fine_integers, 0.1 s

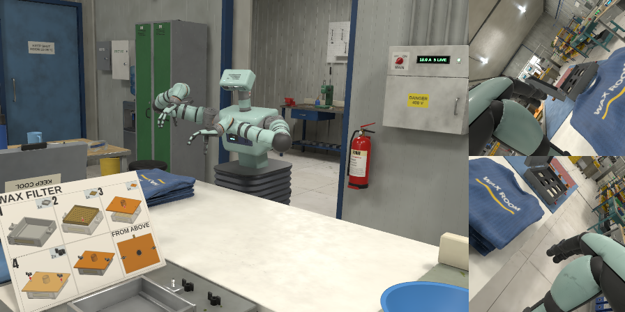R 450 -193 1082, 0 0 -100, 100 1 0, 81, tips 12 -10 103, 18 89 104, 3 90 105. L 553 132 1021, 53 2 -85, -83 19 -52, 81, tips 12 11 103, 18 -89 104, 3 -90 105. Base. Camera 1956 1620 1386, -73 -66 -19, -67 74 3
45027,-19317,108168,-22103,-22318,62,8060,1235,-1040,10325,1805,8882,10420,299,9000,10540,55323,13249,102059,-16971,20450,-4731,8060,1245,1052,10322,1831,-8930,10414,319,-8994,10526,0,0,0

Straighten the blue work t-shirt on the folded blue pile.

45026,-19324,108171,-22096,-22312,79,8060,1241,-1046,10346,1797,8877,10422,306,9005,10542,54311,14201,100219,-19141,20208,-4237,8060,1243,1056,10342,1826,-8931,10414,323,-9005,10526,5,0,0
